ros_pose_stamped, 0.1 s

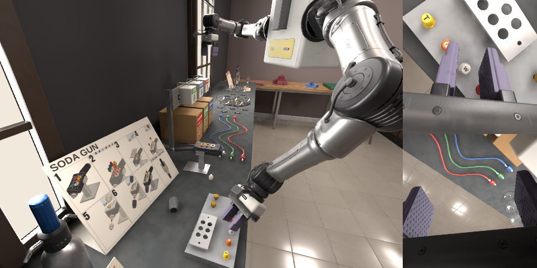R 326 -402 510, 4 3 -100, 47 -88 -1, 94. L 376 439 69, 64 23 -73, 34 -94 1, 26. Base. Camera 517 824 549, -11 -90 -42, -99 11 1
right_pose: {position: {x: 0.3263, y: -0.4017, z: 0.5098}, orientation: {x: -0.970, y: -0.242, z: -0.024, w: 0.011}}
right_gripper: {position: 0.0940}
left_pose: {position: {x: 0.3764, y: 0.4385, z: 0.0695}, orientation: {x: -0.916, y: -0.159, z: -0.362, w: 0.060}}
left_gripper: {position: 0.0263}
base: {forward: 0.0000, left: 0.0000, turn_left: 0.000}

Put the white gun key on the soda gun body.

right_pose: {position: {x: 0.3263, y: -0.4019, z: 0.5099}, orientation: {x: -0.970, y: -0.242, z: -0.024, w: 0.011}}
left_pose: {position: {x: 0.3754, y: 0.4387, z: 0.0555}, orientation: {x: -0.917, y: -0.159, z: -0.361, w: 0.060}}
